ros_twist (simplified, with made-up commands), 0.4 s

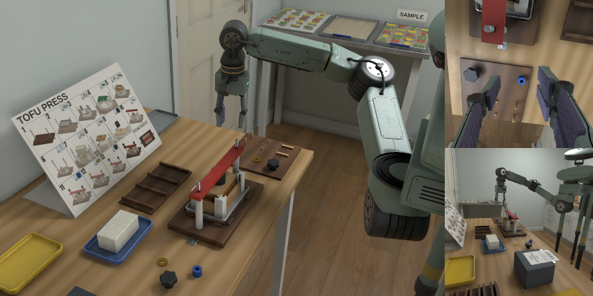R 707 -216 183, 0 0 -100, 99 15 0, 48. Base. Camera 234 796 802, 37 -76 -54, -89 -45 1

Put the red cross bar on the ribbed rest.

twist: {linear: {x: -0.063, y: 0.223, z: 0.018}, angular: {x: -0.01, y: 0.01, z: -0.18}}
gripper: {position: 0.048}
cmd_vel: {linear: {x: 0.000, y: 0.000}, angular: {z: 0.000}}
